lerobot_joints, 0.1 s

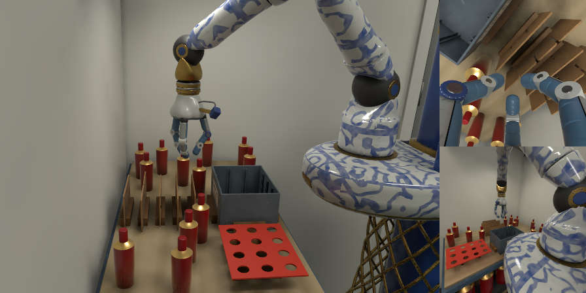R joints -26 39 -41 101 32 52 -42, 526 -40 175, -1 0 -100, 98 21 -1, 23, tips 0 -20 146, 17 10 147, -17 10 147. Torso joints 577. Base. Camera 583 880 485, -14 -94 -31, -99 14 4
{"j1.pos": -25.7, "j2.pos": 39.0, "j3.pos": -41.4, "j4.pos": 101.4, "j5.pos": 31.5, "j6.pos": 52.4, "j7.pos": -41.6, "grip.pos": 17, "thumb_x.pos": 0.0, "thumb_y.pos": -20.2, "thumb_z.pos": 146.4, "index_x.pos": 16.9, "index_y.pos": 9.9, "index_z.pos": 146.6, "middle_x.pos": -16.8, "middle_y.pos": 9.6, "middle_z.pos": 146.6, "t1.pos": 577.4, "forward.pos": 0.0, "left.pos": 0.0, "turn_left.pos": 0.0}

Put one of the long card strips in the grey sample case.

{"j1.pos": -26.3, "j2.pos": 42.3, "j3.pos": -41.0, "j4.pos": 98.6, "j5.pos": 34.4, "j6.pos": 52.3, "j7.pos": -35.2, "grip.pos": 17, "thumb_x.pos": 0.0, "thumb_y.pos": -20.2, "thumb_z.pos": 146.5, "index_x.pos": 17.1, "index_y.pos": 10.1, "index_z.pos": 146.4, "middle_x.pos": -17.4, "middle_y.pos": 9.9, "middle_z.pos": 146.4, "t1.pos": 577.4, "forward.pos": 0.0, "left.pos": 0.0, "turn_left.pos": 0.0}
